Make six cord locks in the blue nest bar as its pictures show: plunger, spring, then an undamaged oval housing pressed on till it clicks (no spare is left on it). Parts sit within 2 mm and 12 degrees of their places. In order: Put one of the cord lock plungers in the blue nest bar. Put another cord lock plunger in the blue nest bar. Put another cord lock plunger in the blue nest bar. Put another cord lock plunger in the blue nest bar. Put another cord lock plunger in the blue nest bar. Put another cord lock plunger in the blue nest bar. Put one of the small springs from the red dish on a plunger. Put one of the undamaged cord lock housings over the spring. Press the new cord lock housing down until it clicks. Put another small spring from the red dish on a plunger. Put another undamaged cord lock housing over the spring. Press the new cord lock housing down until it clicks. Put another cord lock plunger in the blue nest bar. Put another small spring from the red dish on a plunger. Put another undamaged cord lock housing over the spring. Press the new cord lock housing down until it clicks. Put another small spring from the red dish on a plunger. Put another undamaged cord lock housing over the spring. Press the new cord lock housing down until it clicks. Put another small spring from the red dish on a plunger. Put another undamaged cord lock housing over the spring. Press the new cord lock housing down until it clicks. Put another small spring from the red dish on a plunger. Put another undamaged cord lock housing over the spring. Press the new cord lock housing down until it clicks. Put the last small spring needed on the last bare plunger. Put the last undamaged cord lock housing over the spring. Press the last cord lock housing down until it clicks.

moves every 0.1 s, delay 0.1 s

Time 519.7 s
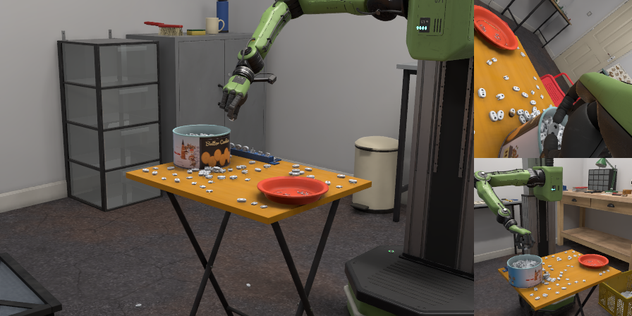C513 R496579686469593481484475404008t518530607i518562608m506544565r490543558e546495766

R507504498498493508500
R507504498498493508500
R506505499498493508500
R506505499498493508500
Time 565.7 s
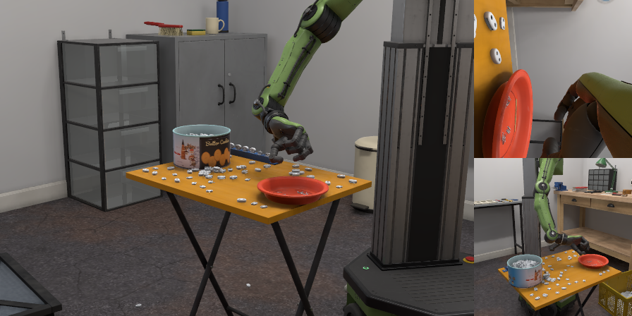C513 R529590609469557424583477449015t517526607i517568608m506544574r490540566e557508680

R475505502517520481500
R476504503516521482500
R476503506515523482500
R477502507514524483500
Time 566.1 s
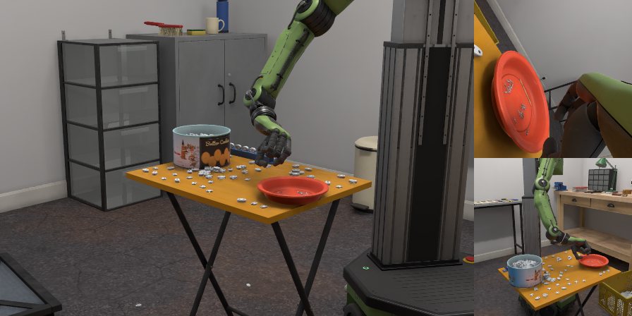C513 R518594612471581450556473422015t517526607i517568608m506544574r490540566e553504680

R479501509513525484500
R480500510511526485500
R481499512510527486500
R483498514510528487500
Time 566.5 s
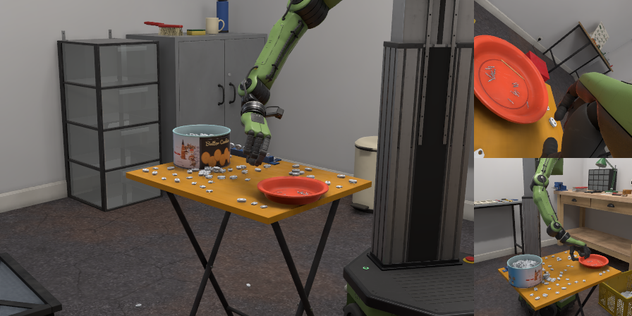C513 R510595616479595476518480404015t517526607i517568608m506544574r490540566e548498681

R485497515509529488500
R486496517507530489500
R487495519506530490500
R489494522504530491500
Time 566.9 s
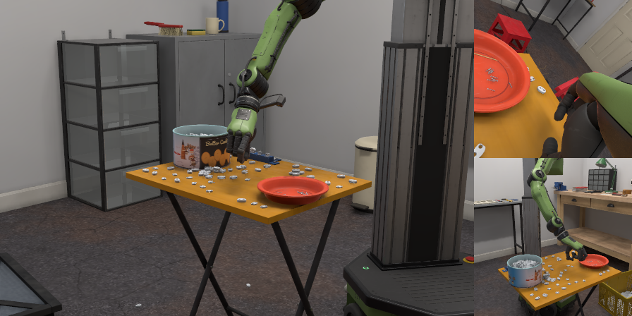C513 R503594624491600495473493404015t517526607i517568608m506544574r490540566e544492683

R490492524503531492500
R491491526502532493500
R493491526501531494500
R495492522500524496500
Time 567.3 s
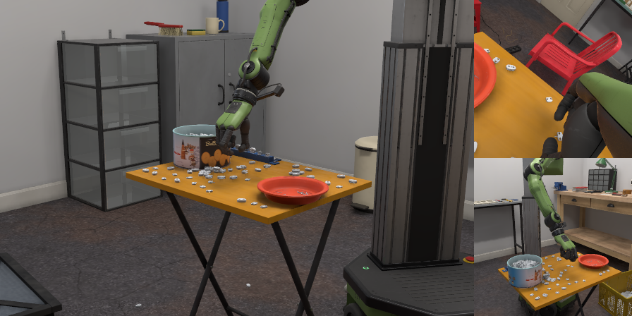C513 R499591634503600502433503426015t517526607i517568608m506544574r490540566e540483686

R498494516500517498500
R500496508500509499500
hold
hold
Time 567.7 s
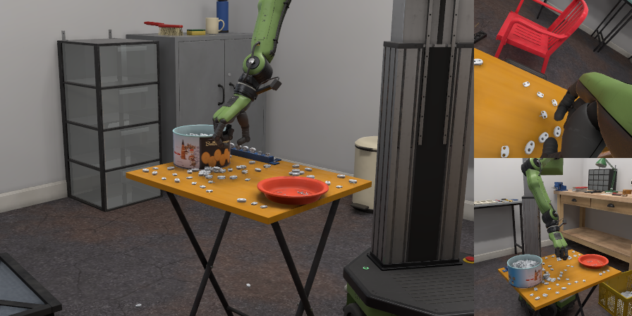C513 R498588641507600500416506446015t517526607i517568608m506544574r490540566e537477687

R500500500
hold
R500505500e500505500
R500513500e500513500
R500521500e501522501
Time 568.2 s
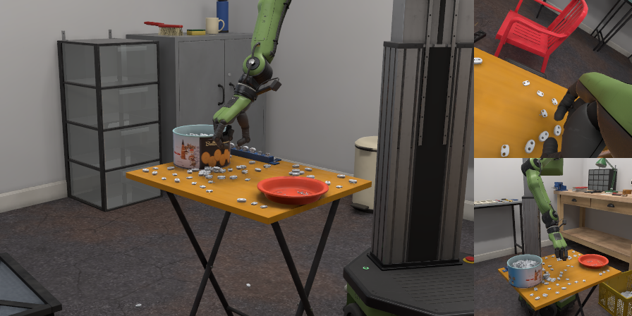C513 R498590641507600500416506446015t517526607i517568608m506544574r490540566e537478687

R500525499e502527502
R500527499e503528502
R500524500e501525501
R500518500e497516498
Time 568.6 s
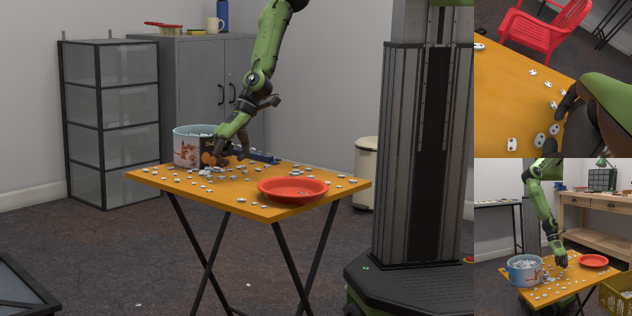C513 R498601641507600499416506446015t517526607i517568608m506544574r490540566e538488688

R500509499e497508498
hold
hold
hold
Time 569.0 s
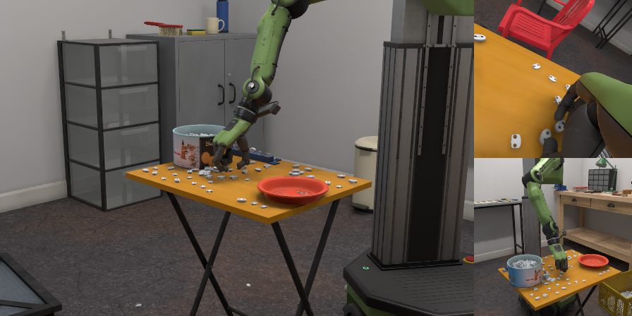C513 R498604641507600500416506446015t517526607i517568608m506544574r490540566e537493687

hold
hold
R500500501
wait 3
R500502500
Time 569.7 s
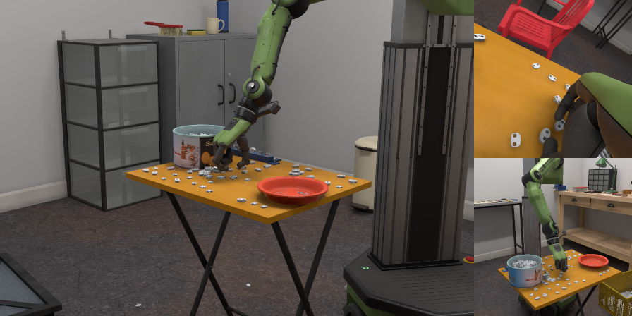C513 R498604641508600500416506446015t517526607i517568608m506544574r490540566e537493687

R500508500e500508500
R500514500e499514499
R500516499e499516499
R500511499e500511499
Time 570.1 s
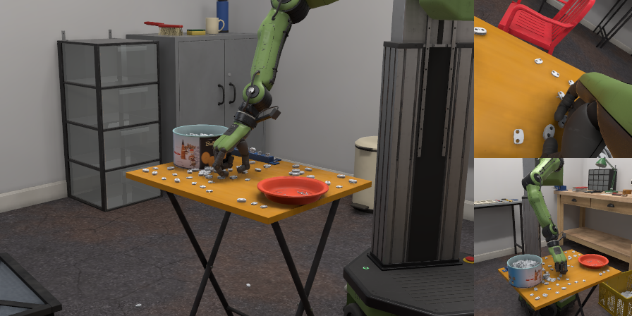C513 R498608641508600500416506446015t517526607i517568608m506544574r490540566e537496687

hold
hold
hold
hold
Rt500503500i500497501
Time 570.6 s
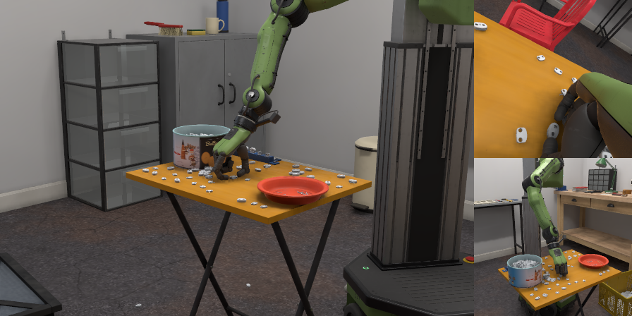C513 R498610641507600500416506446015t517526607i518568607m506544574r490540566e537499687

Rt500505500i500495501
R501500501i500495500
R501500501
hold
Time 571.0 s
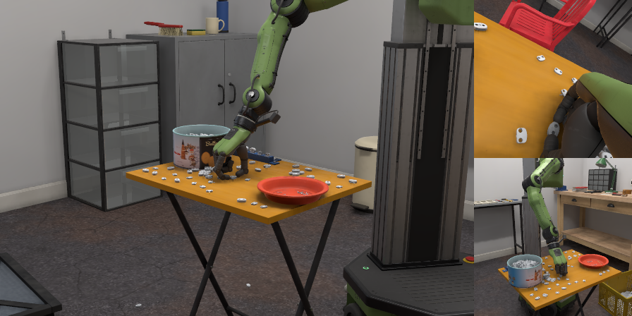C513 R498610641507600500416506446009t517530607i518564608m506544574r490540566e537499687

Rt500501498i501496498m500500499
Rm500500498r500500498
Rt501502499i501495499m500500498
Rt501504499m500500498r500501498
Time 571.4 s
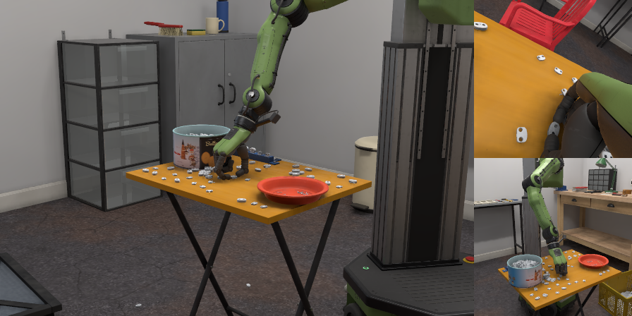C513 R498610641508600500416506446008t517530606i518562607m506544572r490540565e537499687

Rt501504499i501495499m500500498r500501498
Rt501506498i501494498m500500497r500501498
Ri501493497m500500497r500500497
Rt501507497i501492497m500500497r500500497
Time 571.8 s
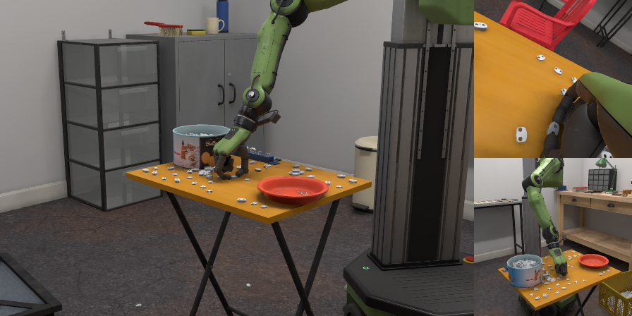C513 R498610641508600500416506446008t518530606i519562608m506544569r490541562e537499687

Rm500500497
R500500500t500505498i500495499m500500497r500501497
R500497500t500503498i500496499e500497500
R500490500i500497499m500501499e501490501
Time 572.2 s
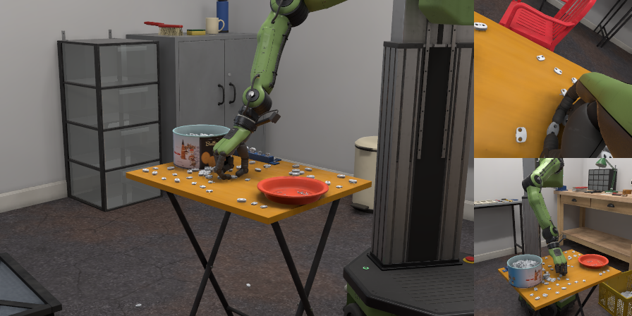C513 R498610641508600500416507446007t518530607i518561608m506544566r490542558e537498687

R500482500t500502498m500501501r500500501e500482500
R501475501t500501499i500498499m500500502r500499502e498474498
R501472501m500499503r500499503e497470497
R501474500m500499503r500499503e498472498
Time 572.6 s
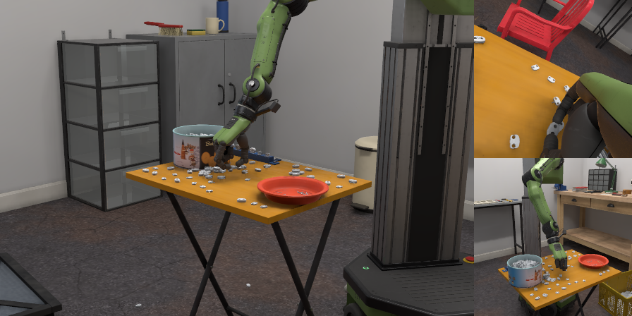C513 R498601641508600500416507446008t518530607i518562608m506544567r490541559e537491687

R501476500m500500503r500500503e499476499
R500476501t500500499m500500503e499475499
R500476501r500500502e499476499
R500476500i500498500m500500502e499476499
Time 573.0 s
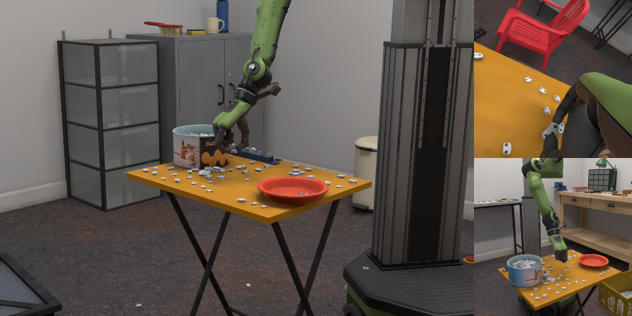C513 R498591641508600501416507446008t518530607i518562608m506543570r490541562e536480686

R501477500t500502499e500477500
R501480501t500503498i501497499m500501500e502482502
R501487501t500502499m500500499r500500499e504490504
Ri501498499
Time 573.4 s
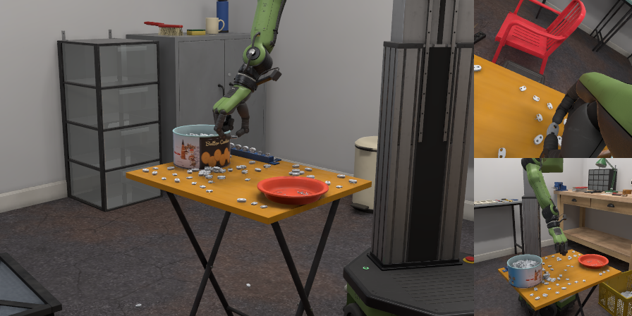C513 R498582641508600500416507446008t518530607i518562608m506544571r490541563e536471686

Rt500501499i500498499
R499500499
Rm500500501r500500501
hold
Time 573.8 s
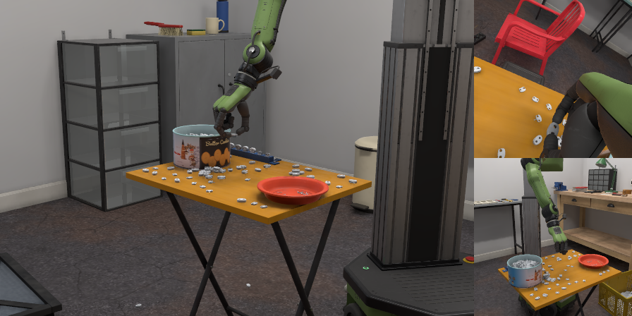C513 R498581641508600500416506446008t518530607i518562608m506543570r490541562e537470687

hold
B500500493
B500500481
R500500501500501500500 B500500467
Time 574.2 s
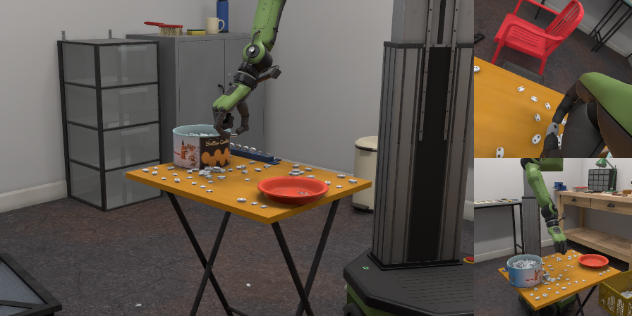C513 R498581643508600500415506447008t518530607i518562608m506543571r490541563e537470688

B500500455
B500500444
R499500501 B500500435
B500500429
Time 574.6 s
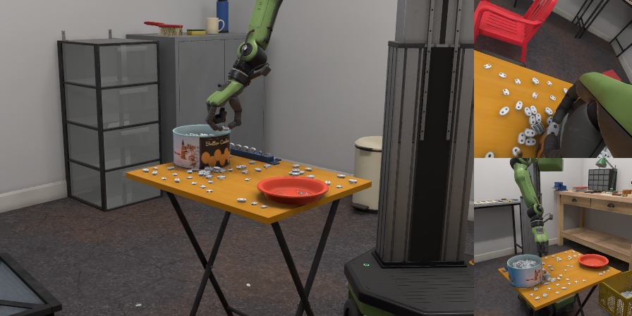C513 R492581666507600499408506460008t518530607i518562608m506543571r490541563e537470702

R500500501 B500500424
B500500422
B500500422
B500500425
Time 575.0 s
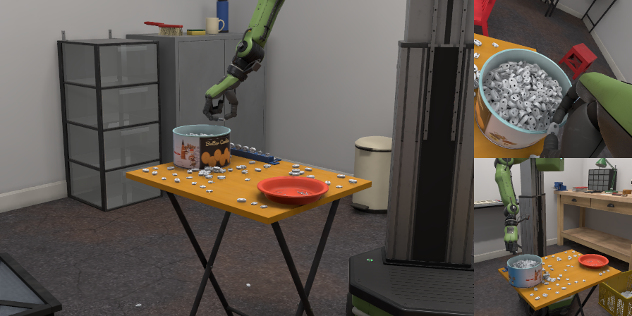C513 R489581703507600497402507482008t518530607i518562608m506543571r490541563e542470728

B500500429
B500500437
B500500445
R500499499 B500500456
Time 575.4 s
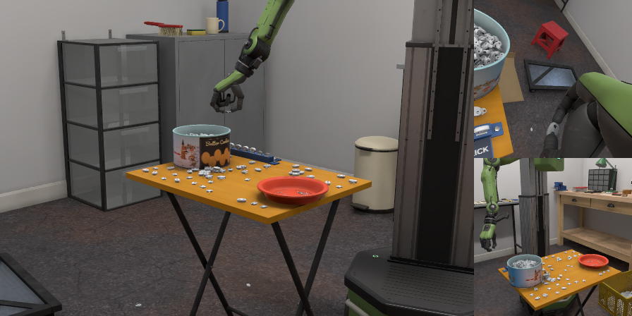C513 R494581736506600496400506502008t518530607i518562608m506543571r490541563e551470750

B500500468
R500499498 B500500481
hold
R500500498
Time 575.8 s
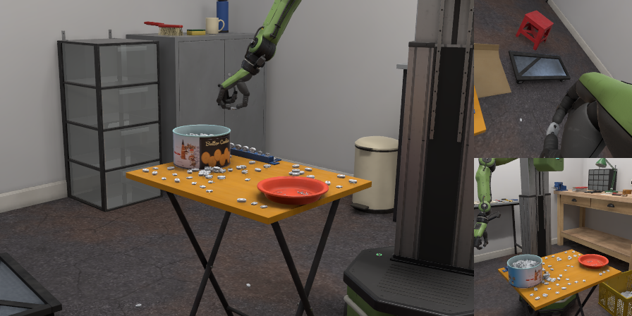C513 R498581749506600495401506510008t518530607i518562608m506543571r490541563e557470760

hold
hold
hold
R500501497500498500500
R499502494500496500500
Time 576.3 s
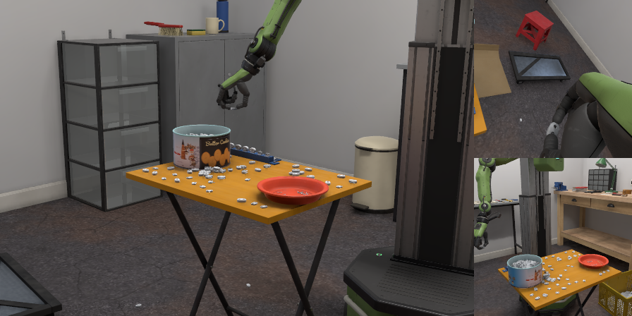C513 R498581748506600495401506510008t518530607i518562608m506543571r490541563e557470761

R498502491500494500500
R498503489500493501500
R497504485500491501500
R497504483500489501500
